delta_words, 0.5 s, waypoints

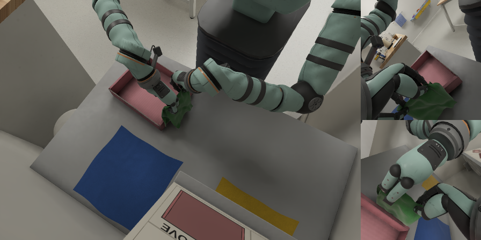R -52 649 301, 0 100 0, 73 0 -68, 0, tips 13 35 102, 17 47 105, 4 48 104. L -11 649 359, 0 100 0, 81 0 -58, 0, tips 14 -36 103, 18 -47 105, 4 -47 104. Base. Camera 1598, -3 93 36, 100 3 0

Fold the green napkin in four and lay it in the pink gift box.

R left 40 down 12 away 32 tipaway 0t500510496i500492497m500498499 L left 41 down 12 away 32 tipaway 0 open 1t501490496i499508496m500503499 B500500500
